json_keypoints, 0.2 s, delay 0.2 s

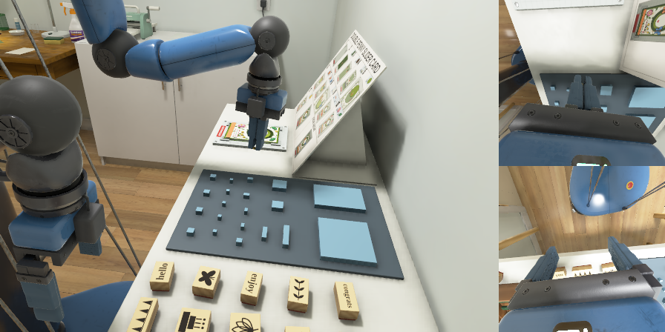R 230 -216 869, -8 0 -100, 0 100 0, 94. L 453 169 881, -6 0 -100, 96 -28 -6, 6. Base. Camera 461 -508 1226, -3 86 -52, 100 6 4
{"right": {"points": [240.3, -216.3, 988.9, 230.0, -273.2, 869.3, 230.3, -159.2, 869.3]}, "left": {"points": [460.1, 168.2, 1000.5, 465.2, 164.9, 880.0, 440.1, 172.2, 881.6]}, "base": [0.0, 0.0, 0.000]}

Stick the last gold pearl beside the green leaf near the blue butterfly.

{"right": {"points": [240.2, -216.1, 989.1, 229.9, -273.1, 869.5, 230.2, -159.1, 869.5]}, "left": {"points": [484.4, 260.7, 992.0, 489.3, 257.2, 871.7, 469.9, 262.9, 872.4]}, "base": [0.0, 0.2, 0.000]}
